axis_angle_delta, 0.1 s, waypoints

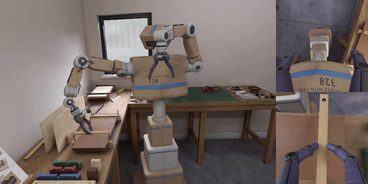R 249 -524 123, 7 47 -88, 99 -16 0, 16, tips 0 -15 146, 0 18 146. L 280 -51 466, 0 0 -100, 0 -100 0, 126, tips 0 75 146, 0 -74 147. Base. Camera 1305 -304 688, -95 10 -29, 11 99 -5

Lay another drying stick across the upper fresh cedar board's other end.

right position: 0.0 0.0 -2.4; rotation: 0.24 0.57 -0.79 1.1; gripper: 0.1; thumb: 0.0 1.2 -0.5; index: 0.0 -1.7 -0.7
left position: 0.0 0.0 0.0; rotation: -0.82 -0.58 0.04 0.1
